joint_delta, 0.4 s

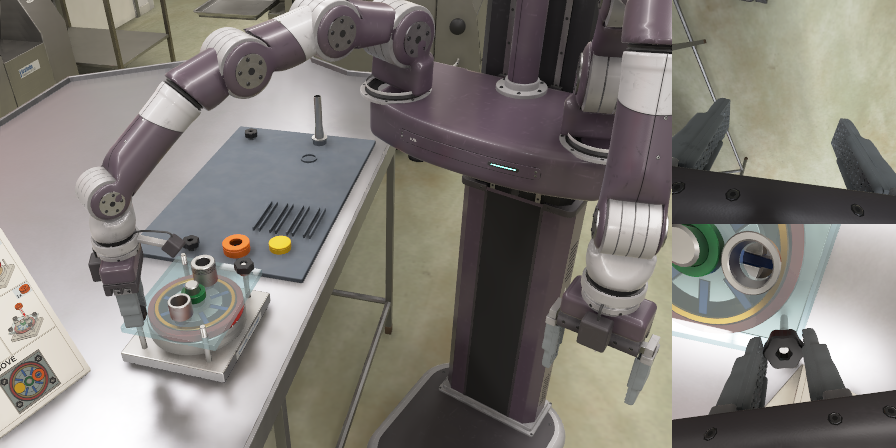R joints 16 74 11 42 0 53 28, 590 -344 914, 0 0 -100, 70 72 0, 34. L joints 21 26 27 108 0 19 -21, 377 312 993, 0 0 -100, 0 100 0, 94. Torso joints 828. Base. Camera 1026 430 1630, -64 -52 -56, -61 79 -3

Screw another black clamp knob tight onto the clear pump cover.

R500505498496500502976490 L500500500500500500501500 B500500500
